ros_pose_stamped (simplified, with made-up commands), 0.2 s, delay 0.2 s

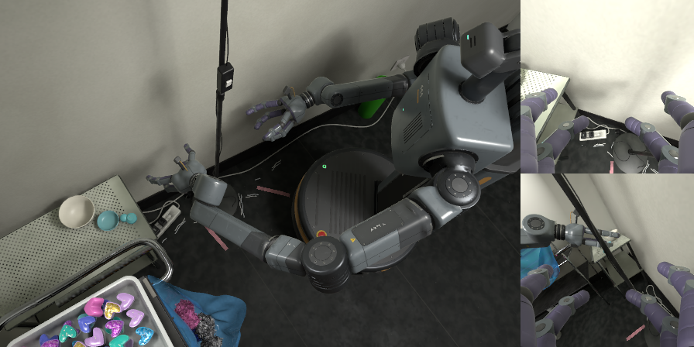R 530 -88 701, 78 57 -24, 41 -77 -48, 150, tips 22 -87 176, 22 82 176, -22 37 176, -22 -37 176. L 818 92 660, 59 -46 -67, -62 -79 0, 150, tips 22 87 176, 22 -82 176, -22 -37 176, -22 37 176. Camera 600 606 1992, -6 -37 -93, -99 -10 11
right_pose: {position: {x: 0.5296, y: -0.0885, z: 0.7012}, orientation: {x: -0.787, y: -0.043, z: -0.517, w: 0.335}}
right_gripper: {position: 0.1500}
right_thumb: {thumb_x: 0.0221, thumb_y: -0.0872, thumb_z: 0.1756}
right_index: {index_x: 0.0221, index_y: 0.0819, index_z: 0.1756}
right_middle: {middle_x: -0.0221, middle_y: 0.0375, middle_z: 0.1762}
right_ring: {ring_x: -0.0221, ring_y: -0.0375, ring_z: 0.1762}
left_pose: {position: {x: 0.8176, y: 0.0917, z: 0.6603}, orientation: {x: 0.864, y: -0.297, z: 0.385, w: 0.134}}
left_gripper: {position: 0.1496}
left_thumb: {thumb_x: 0.0221, thumb_y: 0.0871, thumb_z: 0.1759}
left_index: {index_x: 0.0221, index_y: -0.0817, index_z: 0.1762}
left_middle: {middle_x: -0.0221, middle_y: -0.0370, middle_z: 0.1761}
left_ring: {ring_x: -0.0221, ring_y: 0.0373, ring_z: 0.1761}

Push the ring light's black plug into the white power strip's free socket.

right_pose: {position: {x: 0.5297, y: -0.0885, z: 0.6595}, orientation: {x: -0.786, y: -0.043, z: -0.517, w: 0.335}}
right_gripper: {position: 0.1499}
right_thumb: {thumb_x: 0.0221, thumb_y: -0.0872, thumb_z: 0.1757}
right_index: {index_x: 0.0221, index_y: 0.0820, index_z: 0.1755}
right_middle: {middle_x: -0.0221, middle_y: 0.0377, middle_z: 0.1764}
right_ring: {ring_x: -0.0221, ring_y: -0.0377, ring_z: 0.1764}
left_pose: {position: {x: 0.8176, y: 0.0919, z: 0.6193}, orientation: {x: 0.863, y: -0.297, z: 0.385, w: 0.134}}
left_thumb: {thumb_x: 0.0221, thumb_y: 0.0870, thumb_z: 0.1759}
left_index: {index_x: 0.0221, index_y: -0.0816, index_z: 0.1761}
left_middle: {middle_x: -0.0221, middle_y: -0.0366, middle_z: 0.1760}
left_ring: {ring_x: -0.0221, ring_y: 0.0374, ring_z: 0.1760}
